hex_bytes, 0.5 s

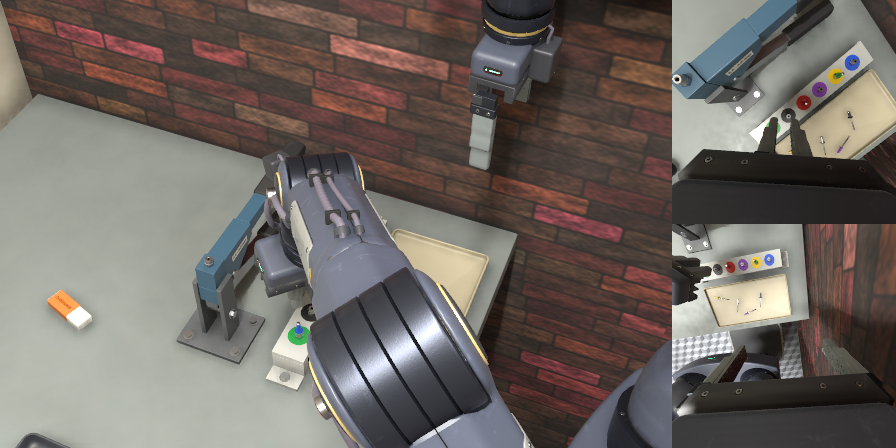R 165 656 750, 0 100 0, 46 0 89, 110. L -46 823 654, -10 97 24, 93 0 37, 18. Camera 1688, -1 74 68, 100 2 0

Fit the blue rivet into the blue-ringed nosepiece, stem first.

8007FC7FF80080080000072577491A800800800D72
